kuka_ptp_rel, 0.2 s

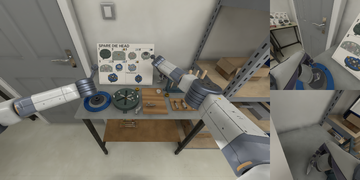R joints 79 8 -81 31 -140 76 -81, 795 -221 882, 18 8 -98, 40 -92 0, 2, tips 15 34 125, 16 59 126, 6 43 74, -10 40 66, -22 39 60. L joints 71 51 -78 116 29 -97 142, 598 252 950, 54 -20 -82, -34 -94 0, 12, tips 15 -28 124, 15 -66 126, 7 -44 74, -10 -40 66, -21 -40 59. Torso joints 664. Base. Head 0 43. Camera 133 0 1381, 73 0 -68, 0 -100 0

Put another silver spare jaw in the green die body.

R: PTP_REL {A1 0.00, A2 0.10, A3 -0.01, A4 0.23, A5 -0.01, A6 0.09, A7 0.08}
R: GRIP(0.2)
R: SET_thumb({thumb_x 1.0, thumb_y 11.2, thumb_z -3.7})
R: SET_index({index_x 2.4, index_y -10.6, index_z -3.6})
R: SET_middle({middle_x 0.0, middle_y 0.0, middle_z -3.1})
R: SET_ring({ring_x 0.0, ring_y 0.0, ring_z -3.1})
R: SET_little({little_x 0.8, little_y 0.0, little_z -3.1})
L: PTP_REL {A1 0.00, A2 0.03, A3 0.01, A4 0.06, A5 0.00, A6 -0.02, A7 0.02}
L: GRIP(11.7)
